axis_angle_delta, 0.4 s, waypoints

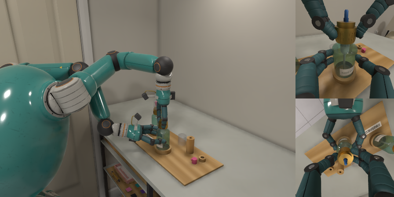R 355 -431 138, 1 1 -100, 75 66 1, 28, tips 0 -23 145, 12 22 146, -12 23 146. L 352 -428 72, 62 -75 -23, -77 -64 -1, 50, tips 0 33 145, 12 -33 146, -12 -34 146. Camera -326 -880 533, 75 57 -33, 61 -80 -1

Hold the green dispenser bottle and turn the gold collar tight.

right position: 0.1 0.2 -0.2; rotation: -0.01 0.01 -1.00 50.1; gripper: 1.4; thumb: 0.0 2.1 -0.8; index: 0.0 -1.5 -0.4; middle: 0.0 -1.8 -0.6
left position: 0.0 0.0 0.0; gripper: 3.5; thumb: 0.0 -2.2 -0.7; index: 0.0 1.8 -0.4; middle: 0.0 1.9 -0.4
